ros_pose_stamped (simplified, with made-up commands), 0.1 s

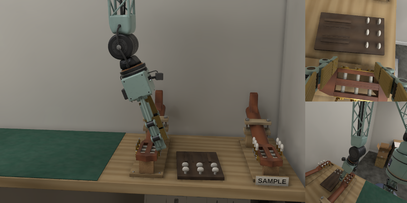R 524 465 104, 37 0 -93, 0 -100 0, 94. Camera 632 -880 513, -10 97 -20, 99 10 1
pose: {position: {x: 0.5243, y: 0.4651, z: 0.1042}, orientation: {x: 0.982, y: 0.002, z: 0.188, w: 0.001}}
gripper: {position: 0.0936}

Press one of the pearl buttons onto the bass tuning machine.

pose: {position: {x: 0.5244, y: 0.4650, z: 0.1042}, orientation: {x: 0.983, y: 0.001, z: 0.184, w: 0.001}}
gripper: {position: 0.0935}
